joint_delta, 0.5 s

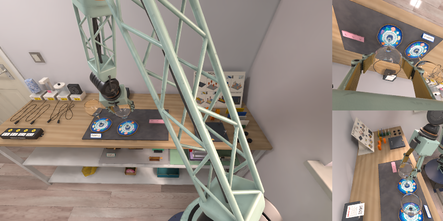R joints -16 31 125 87 -15 -57, 768 115 197, 46 -15 -88, 30 96 -1, 101. Torso joints 147. Base. Camera 54 172 784, 66 -34 -67, -46 -89 0

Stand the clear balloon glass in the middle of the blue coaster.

R500507502463501534497
